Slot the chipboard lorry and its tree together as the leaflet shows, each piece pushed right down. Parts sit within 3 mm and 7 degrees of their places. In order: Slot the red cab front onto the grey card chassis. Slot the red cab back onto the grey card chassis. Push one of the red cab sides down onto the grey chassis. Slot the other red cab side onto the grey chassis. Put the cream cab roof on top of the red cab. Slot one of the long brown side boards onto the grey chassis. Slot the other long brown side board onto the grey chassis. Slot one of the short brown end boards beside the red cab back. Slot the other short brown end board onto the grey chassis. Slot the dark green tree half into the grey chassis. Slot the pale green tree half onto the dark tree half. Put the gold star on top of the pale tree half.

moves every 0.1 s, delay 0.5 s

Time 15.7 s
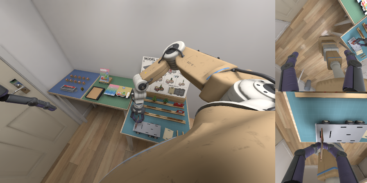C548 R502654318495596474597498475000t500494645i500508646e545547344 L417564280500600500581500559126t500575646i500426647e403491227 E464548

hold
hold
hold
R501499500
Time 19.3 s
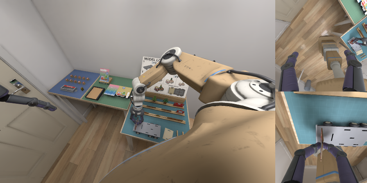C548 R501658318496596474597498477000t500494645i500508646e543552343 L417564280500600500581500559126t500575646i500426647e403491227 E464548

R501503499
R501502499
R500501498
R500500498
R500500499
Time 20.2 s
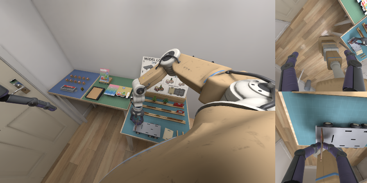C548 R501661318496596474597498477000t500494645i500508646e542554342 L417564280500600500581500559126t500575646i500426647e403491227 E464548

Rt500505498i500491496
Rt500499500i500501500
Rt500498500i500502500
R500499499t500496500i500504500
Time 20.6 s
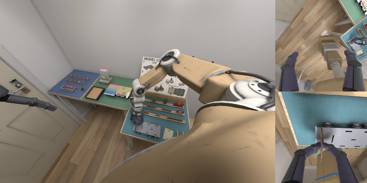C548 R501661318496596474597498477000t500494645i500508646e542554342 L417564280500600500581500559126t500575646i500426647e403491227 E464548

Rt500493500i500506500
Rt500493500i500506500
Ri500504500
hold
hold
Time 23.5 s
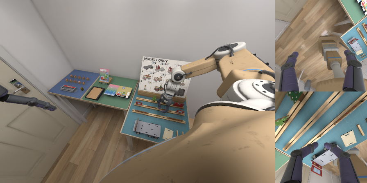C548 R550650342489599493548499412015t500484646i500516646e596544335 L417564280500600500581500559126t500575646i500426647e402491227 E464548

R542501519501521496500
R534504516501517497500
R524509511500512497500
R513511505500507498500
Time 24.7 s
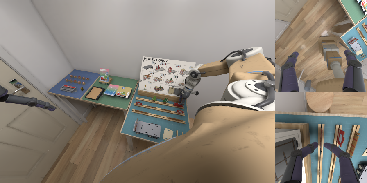C548 R592657364500600499476499403015t500484646i500516646e605545329 L416564279500600500581500559126t500575646i500426647e402491227 E464548

hold
hold
hold
hold
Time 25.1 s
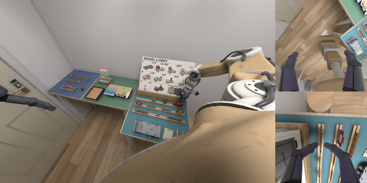C548 R592657364500600500476500403015t500484646i500516646e605546329 L416564280500600500581500559126t500575646i500426647e402491227 E464548

hold
hold
hold
hold
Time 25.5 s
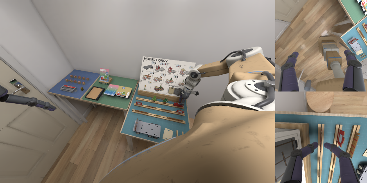C548 R592657364500600500476500403015t500484646i500516646e605546329 L416564280500600500581500559126t500575646i500426647e402491227 E464548

R500502498
R501508497
R501513498
R501514499
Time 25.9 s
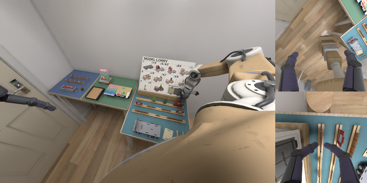C548 R592657364500600500476500403015t500484646i500516646e605546329 L416564280500600500581500559126t500575646i500426647e402491227 E464548

R500510499
R499504498
hold
hold
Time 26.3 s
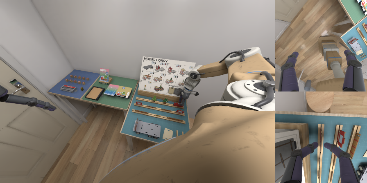C548 R592659364500600500476500403015t500484646i500516646e604546329 L416564280500600500581500559126t500575646i500426647e402491227 E464548

hold
hold
hold
hold
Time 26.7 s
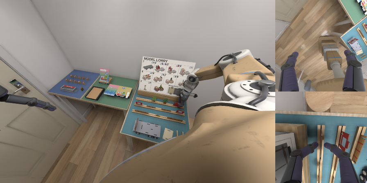C548 R593664363500600499476499403015t500484646i500516646e602549330 L416564280500600500581500559126t500575646i500426647e402491227 E464548

Rt500506500i500496501
hold
Rt500506499i500496500
Rt500506500i500494500
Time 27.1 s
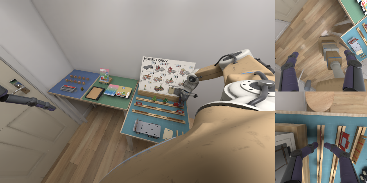C548 R593664364500600500476500403015t500484646i500516646e602549331 L416564280500600500581500559126t500575646i500426647e402491227 E464548

Rt500505500i500494500
Rt500504500i500495500
R500497498t500503499i500497499
R500492498t500507496i500490495
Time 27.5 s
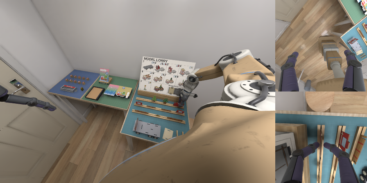C548 R593664364500600500476500403007t500489646i500513647e602549331 L416564280500600500581500559126t500575646i500426647e402491227 E464548

R499485498t500512494i500483491
R497476497501501500500t500513493i500480490
R490472493500505500500t500513493
R477472485500513500500
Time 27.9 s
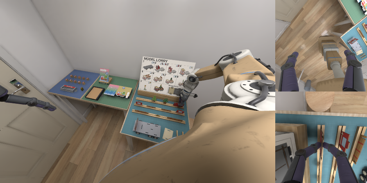C548 R593664364500600500476500403000t500493647i500509648e602549330 L416564280500600500581500559126t500575646i500426647e402491227 E464548

R465475478499519500500
R456481474499523500500
R453488472499526500500
R452494472499527500500e485500514
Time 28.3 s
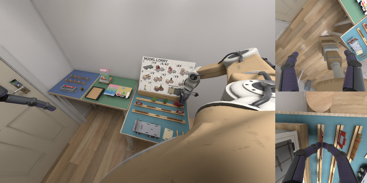C548 R592659363500600500476500403000t500494646i500508647e605546328 L416564279500600500581500559126t500575646i500426647e402491227 E464548

R451498471499527501500e478503518
R451499470500527501500e473504520
R451500469500527501500e469509520
R452500471499527501500e464511520
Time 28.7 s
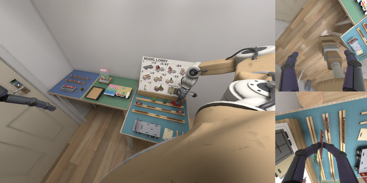C548 R579649356500600500452500412000t500494646i500508647e608543326 L416564280500600500581500559126t500575646i500426647e402491227 E464548

R450500470499528501500e457511521
R450499470499528501500
R451499470500527501500
R451500470500528500500
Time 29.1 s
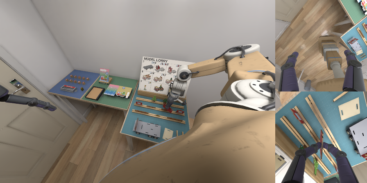C548 R558648344500600500423500437000t500494646i500508647e600544333 L416564280500600500581500559126t500575646i500426647e402491227 E464548

R453500471500527500500
R456501473500525501500
R464503478500520501500
R474508483500515501500
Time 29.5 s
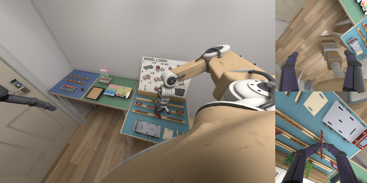C548 R538649332499600500404499471000t500494646i500508647e583549341 L417564280500600500581500559126t500575646i500426647e402491227 E464548

R484511489500510501500
R493511494
R499507498
R500503499
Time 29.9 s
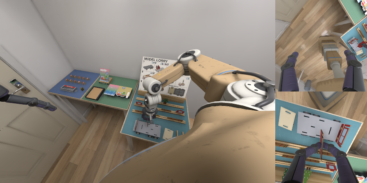C548 R517650319498600501401498512000t500494646i500508647e556556344 L417564280500600500581500559126t500575646i500426647e403491227 E464548

hold
hold
R501498499
hold
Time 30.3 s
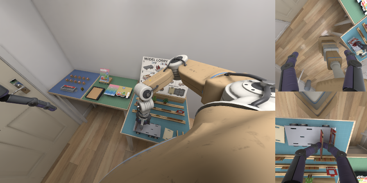C548 R511654316498600501403498523000t500494646i500508647e551560342 L417564280500600500581500559126t500575646i500426647e403491228 E464548

hold
hold
hold
hold
hold
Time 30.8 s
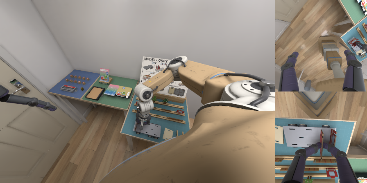C548 R511655316497600501403497523000t500494646i500508647e551561342 L417564280500600500581500559126t500575646i500426647e402491227 E464548

Rt500512494i500480489
R501499499
hold
hold
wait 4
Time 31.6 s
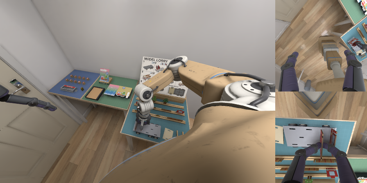C548 R511655316498600501403497523000t500494646i500508646e551561342 L417564280500600500581500559126t500575646i500426647e402491228 E464548

R500499498
R501500496500501501500
R501501496e500500500
R501501497501500501500e499499500
R499501499
R500502499
R500502499
R500502498
R500501498
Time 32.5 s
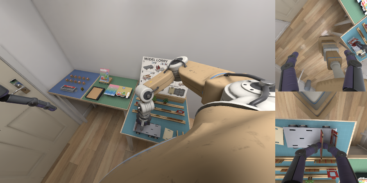C548 R511656315497600501403496524000t500494646i500508646e551561342 L417564280500600500581500559126t500575646i500426647e402491228 E464548

R501501499
R501501499
R500501499
R500500499
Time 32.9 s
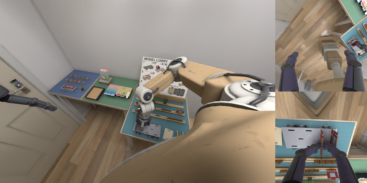C548 R511657315496600502403496524000t500494646i500508646e551562342 L417564280500600500581500559126t500575646i500426647e402491228 E464548

R500500499
R501501499
hold
R500499499
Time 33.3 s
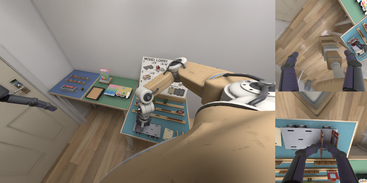C548 R511658315496600502403496524000t500494646i500508646e552563341 L417564280500600500581500559126t500575646i500426647e402491228 E464548

hold
R500499499
hold
hold
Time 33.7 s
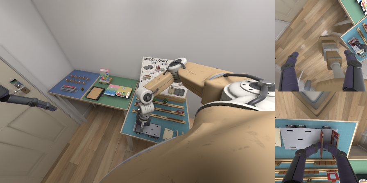C548 R511659315496600502403496524000t500494646i500508646e552563341 L417564280500600500581500559126t500575646i500426647e402491228 E464548

hold
R501499499t500510496i500484493
Rt500504499i500494498
Rt500499500i500501500
Rt500497500i500503500
Rt500495499i500504499
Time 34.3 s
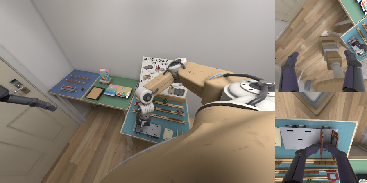C548 R511658315496600502403496524000t500494646i500508646e551563341 L417564280500600500581500559126t500575646i500426647e402491228 E464548

Rt500491500i500507500
Ri500505500
Rt500496500
Rt500499500
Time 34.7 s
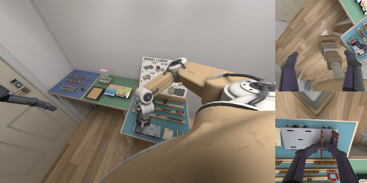C548 R511658315496600502403496524000t500493646i500510647e552563341 L417564280500600500581500559126t500575646i500426647e402491228 E464548

hold
hold
hold
R500498499
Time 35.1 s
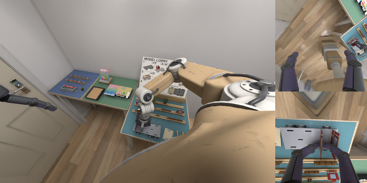C548 R511659315496600502403496524014t500485646i500515646e552563341 L417564280500600500581500559126t500575646i500426647e402491228 E464548

R500494499
R501488499
R502480499500499500500
R505475500500497500500
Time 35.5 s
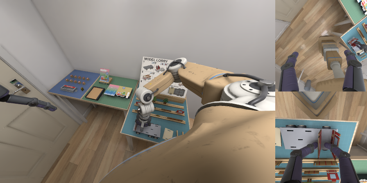C548 R511659315496600502403496524015t500484646i500516646e552563341 L417564280500600500581500559126t500575646i500426647e402491228 E464548

R518479505500490500500
R535488512500481499500
R547495517500474499500
R552500519499471499500
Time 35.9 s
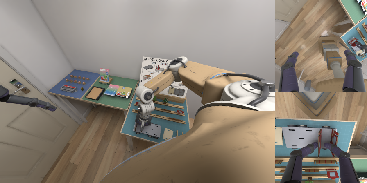C548 R511654315496600502403496523015t500484646i500516646e552560342 L417564280500600500581500559126t500575646i500426647e402491228 E464548

R554502520500470499500
R554502519500470499500
R554501519500469499500e552483481
R552501519501469499500
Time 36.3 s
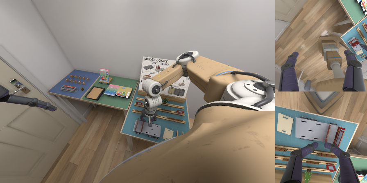C548 R521649319496600501400496504015t500484646i500516646e561556344 L417564280500600500581500559126t500575646i500426647e403491228 E464548

R553501520501469499500
R553502519501469499500
R553501519501469499500
R554501519501469499500
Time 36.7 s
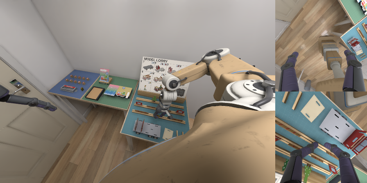C548 R543650327497600499407497462016t500484646i500516646e587551339 L417564280500600500581500559126t500575646i500426647e402491227 E464548

R550501518501471499500
R544502516501474499500
R534507512501479500500
R524511508501485500500
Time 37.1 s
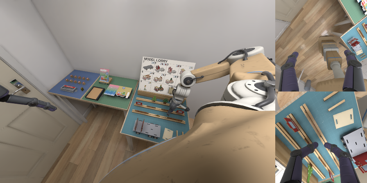C548 R569651338499600499437498422016t500484646i500516646e608544326 L417564280500600500581500559126t500575646i500426647e402491227 E464548

R513511503
R504509500501498499500
hold
R499500498
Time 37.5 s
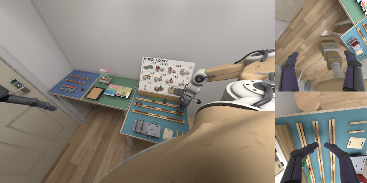C548 R586653344500600499466499406016t500484646i500516646e613542321 L416564280500600500581500559126t500575646i500426647e401492228 E464548

hold
hold
hold
hold
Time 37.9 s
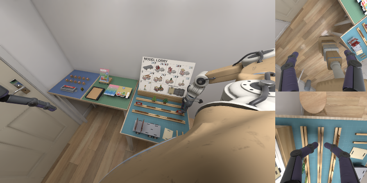C548 R591658346500600500476500403016t500484646i500516646e613543321 L416565280500600500581500559126t500575646i500426647e401492227 E464548

R499498499
hold
R499498499
hold
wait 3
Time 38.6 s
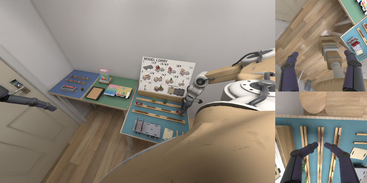C548 R590658346501600500475500403016t500484646i500516646e613543321 L416564280500600500581500559126t500575646i500426647e402491227 E464548

hold
R500504498
R501509499500499501500
R501511499
R501510499
R500510498
R500510498
R500507498
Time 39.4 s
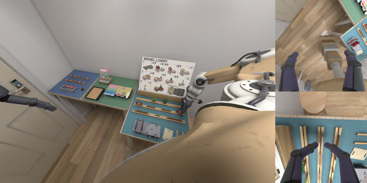C548 R590659346500600500476500403016t500484646i500516646e612543322 L416564280500600500581500559126t500575646i500426647e402491228 E464548

R500503499
R500500499
hold
hold
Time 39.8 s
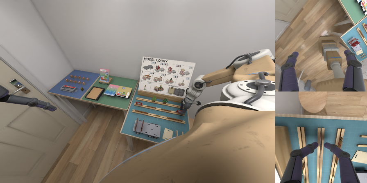C548 R591664346500600500476500403016t500484646i500516646e610546324 L416564280500600500581500559126t500575646i500426647e402491227 E464548

Rt500505500i500495500
hold
Rt500505500i500495500
Rt500505500i500495500
Rt500505500i500495500
Rt500505500i500495500
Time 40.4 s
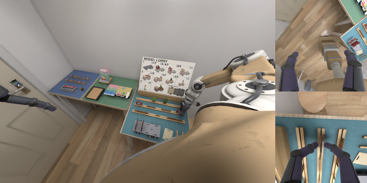C548 R591666346500600500476500403015t500484646i500516646e609547325 L416564280500600500581500559126t500575646i500426647e402491227 E464548

R500496498t500501499i500498499
R500491498t500505497i500491496
R498483498t500510495i500484492
R494476498t500513494i500481490
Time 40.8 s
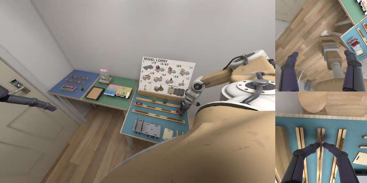C548 R591666346500600500476500403004t500490646i500511647e609547325 L416564280500600500581500559126t500575646i500426647e402491227 E464548

R483474494t500512494i500482491
R467478490t500512494
R453481487
R447484485
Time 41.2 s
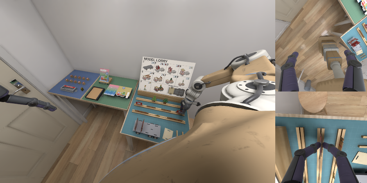C548 R591665346500600500476500403000t500492646i500508647e609546324 L416564280500600500581500559126t500575646i500426647e402491227 E464548

R445486484
R446487484499500500500
R445486484
R447486485e458505527
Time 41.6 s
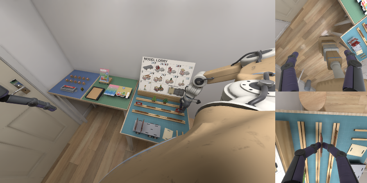C548 R583656344499600500476500403000t500493645i500508646e612543322 L416564280500600500581500559126t500575646i500426647e401491228 E464548

R445486484e451502528
R446486484499501500500
R445486483
R446486484499500500500
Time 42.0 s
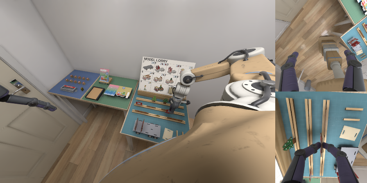C548 R561650338500600500476500403000t500493645i500508646e603546330 L416565280500600500581500559126t500575646i500426647e402491228 E464548

R447487484
R451488485e445493507
R459493488e453491503
R471501491499500501500e467498499
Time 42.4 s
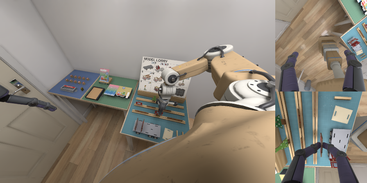C548 R538644332499600499476499403000t500493645i500508646e584548341 L417564280500600500581500559126t500575646i500426647e402491227 E464548

R482507493
R493509496
R499506499
hold
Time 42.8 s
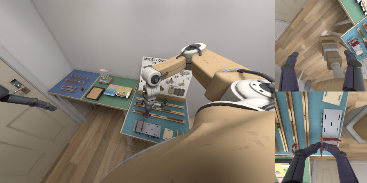C548 R517639326500600498476498403000t500493645i500508646e560547345 L417564280500600500581500559126t500575646i500426647e402491227 E464548

R501500499
hold
hold
R500498499
